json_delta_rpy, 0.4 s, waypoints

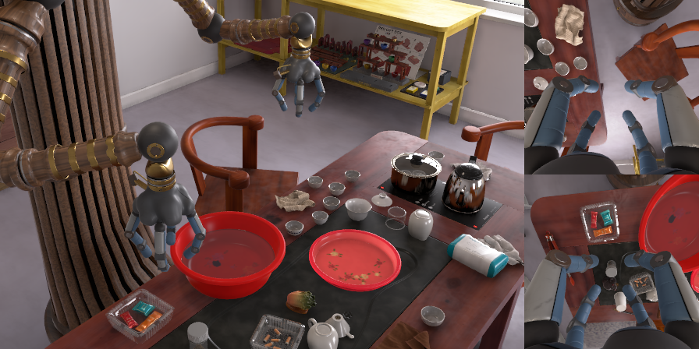R 497 -433 255, 0 0 -100, 92 39 0, 71, tips 0 -46 179, 45 0 179, 0 45 179, -45 0 179. L 495 427 255, 0 0 -100, -92 -39 0, 71, tips 0 46 179, 45 0 179, 0 -45 179, -45 0 179. Base. Camera 1100 -1321 1108, -33 79 -52, 92 40 2

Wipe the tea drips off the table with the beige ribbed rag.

{"right": {"position": {"x": -0.1, "y": 0.3, "z": 0.1}, "thumb": {"thumb_x": 0.0, "thumb_y": -0.2, "thumb_z": 0.1}, "index": {"index_x": 0.2, "index_y": 0.0, "index_z": 0.4}, "middle": {"middle_x": 0.0, "middle_y": 0.2, "middle_z": 0.4}, "ring": {"ring_x": -0.1, "ring_y": 0.0, "ring_z": 0.4}}, "left": {"position": {"x": -0.2, "y": 0.3, "z": -0.1}, "thumb": {"thumb_x": 0.0, "thumb_y": -0.1, "thumb_z": 0.0}, "index": {"index_x": 0.3, "index_y": 0.0, "index_z": 0.1}, "middle": {"middle_x": 0.0, "middle_y": -0.3, "middle_z": 0.1}, "ring": {"ring_x": -0.3, "ring_y": 0.0, "ring_z": 0.1}}, "base": {"forward": 84.9, "left": -9.0, "turn_left": -0.5}}
